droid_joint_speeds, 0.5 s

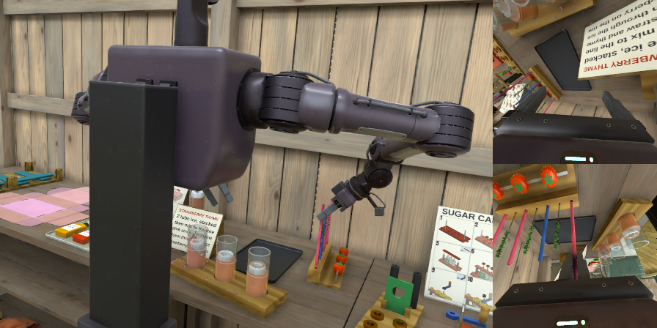R joints 78 68 -96 98 -52 30 32, 462 -210 215, -2 67 -74, -100 -3 0, 8. L joints 57 65 -76 110 -49 -1 101, 466 150 186, 21 -53 -82, 47 79 -39, 110. Torso joints 870. Base. Camera -614 -506 570, 87 46 -19, 48 -88 7

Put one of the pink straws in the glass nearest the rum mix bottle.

[0.13, -0.01, 0.10, 0.51, -0.04, -0.21, 0.43, 0.92, 0.00, 0.00, 0.00, 0.00, 0.00, 0.00, 0.00, 0.00, 0.001, 0.000, 0.000, 0.000]
